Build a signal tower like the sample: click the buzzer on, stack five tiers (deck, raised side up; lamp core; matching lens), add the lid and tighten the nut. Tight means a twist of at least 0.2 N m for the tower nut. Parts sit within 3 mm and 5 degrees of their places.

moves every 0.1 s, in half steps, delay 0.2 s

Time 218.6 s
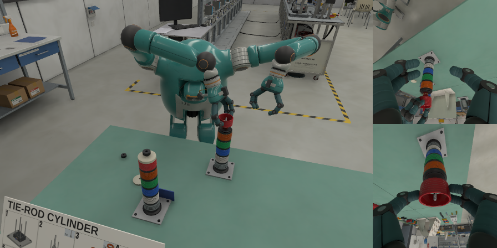C532 R539622450537591481550498587049t500466633i512531632m488532633e450555489 L580623473474594478564500423055t500536634i512464635m488465635e644573542

hold
R498506500496500500500
R498512502494500498500
R500512502
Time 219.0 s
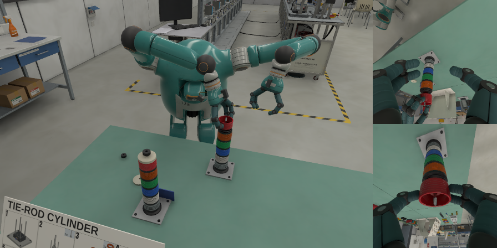C532 R540623450537591481550498587049t500466633i512531632m488532633e450555489 L580623473474594478564500423055t500536634i512464635m488465635e644573542

R500512500
R500510500
R500506500
hold
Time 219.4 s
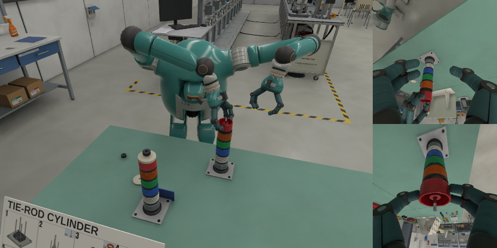C532 R539626450538590478550500587049t500466633i512531632m488532633e449555489 L580623473474594478564500423055t500536634i512464635m488465635e644573542

hold
hold
Rt500503500i500498500m500498500
Rt500501500i500499500m500499500
